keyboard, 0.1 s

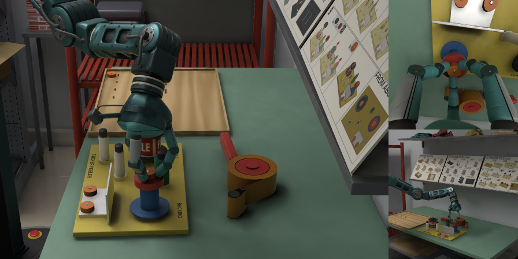R -87 576 994, 0 100 0, 35 0 94, 22, tips 0 -16 151, 17 10 153, -20 11 153. Base. Camera 688, 0 44 90, 100 -1 0

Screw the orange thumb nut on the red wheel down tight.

> thumb 0 -1 0
